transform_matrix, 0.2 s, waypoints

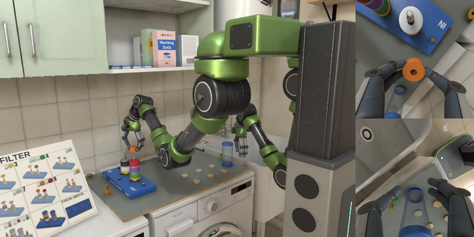R 444 -295 85, 1 0 -100, -87 49 -1, 52, tips 0 -35 145, 12 34 147, -12 34 146. L 724 171 143, 1 0 -100, 90 44 1, 33, tips 0 25 145, 12 -24 146, -12 -26 147. Base. Camera -416 737 546, 79 -58 -21, -60 -80 -3
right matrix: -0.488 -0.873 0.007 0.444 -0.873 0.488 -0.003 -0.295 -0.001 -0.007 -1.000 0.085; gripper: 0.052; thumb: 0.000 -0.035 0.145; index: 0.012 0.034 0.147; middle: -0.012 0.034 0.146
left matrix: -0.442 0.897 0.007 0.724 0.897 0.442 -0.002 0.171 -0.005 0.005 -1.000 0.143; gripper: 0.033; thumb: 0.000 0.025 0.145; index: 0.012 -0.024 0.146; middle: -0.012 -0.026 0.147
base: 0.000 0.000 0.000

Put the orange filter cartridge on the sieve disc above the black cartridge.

right matrix: -0.488 -0.873 0.007 0.444 -0.873 0.488 -0.003 -0.295 0.000 -0.007 -1.000 0.085; gripper: 0.053; index: 0.012 0.035 0.147; middle: -0.012 0.035 0.146
left matrix: -0.442 0.897 -0.001 0.691 0.897 0.442 0.000 0.216 0.001 -0.001 -1.000 0.186; gripper: 0.018; thumb: 0.000 0.005 0.138; index: 0.012 -0.009 0.141; middle: -0.012 -0.008 0.141
